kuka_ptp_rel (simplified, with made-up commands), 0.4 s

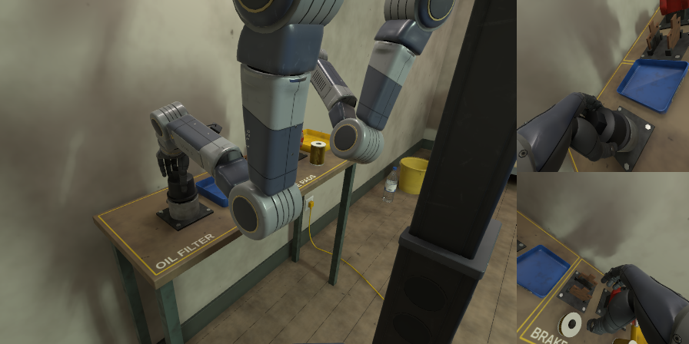R joints -65 24 80 116 -10 -84 -25, 451 -205 214, 0 0 -100, 100 2 0, 74, tips 15 2 125, 21 91 126, 4 91 125, -12 92 122, -27 90 109. L joints 1 9 -4 91 15 -66 -25, 495 136 110, 0 1 -100, -90 43 0, 64, tips 16 -10 124, 21 -89 125, 3 -89 125, -12 -84 121, -28 -85 109. Torso joints 763. Base. Camera -158 505 496, 62 -65 -44, -72 -69 0

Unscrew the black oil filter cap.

R: GRIP(74.2)
L: PTP_REL {A1 -10.95, A2 0.39, A3 -3.29, A4 -0.35, A5 -33.16, A6 -4.44, A7 56.96}
L: GRIP(49.7)
